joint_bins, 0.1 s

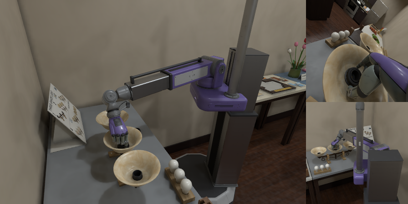R joints -32 85 209 37 -84 -90, 571 453 142, 0 0 -100, -47 89 0, 35, tips 15 10 122, 15 85 123, 6 36 87, -9 32 78, -18 32 70. Torso joints 703. Base. Camera 447 1177 726, -2 -90 -44, -100 2 1

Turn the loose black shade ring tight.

128 128 127 128 129 129 79 128 130 128 128 125 128 128 128 128 128 128 128 128 128 128 128 128 128 128
